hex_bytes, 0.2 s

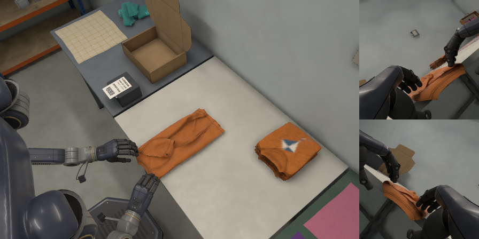R -209 1046 391, 30 65 70, 26 -76 60, 49, tips 15 15 125, 21 79 126, 4 80 126, -13 80 121, -27 82 109. L -284 1038 506, 76 65 9, -64 76 -8, 50, tips 15 -14 124, 21 -79 125, 4 -79 125, -13 -80 122, -27 -81 110. Base. Camera 1046, -7 83 55, 100 8 0

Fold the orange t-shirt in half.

7F881E8508008008007BD8008008008008008008008008008008008008008008007F87EA8488008008007B1800800800800800800800800800800800800800800800800800800
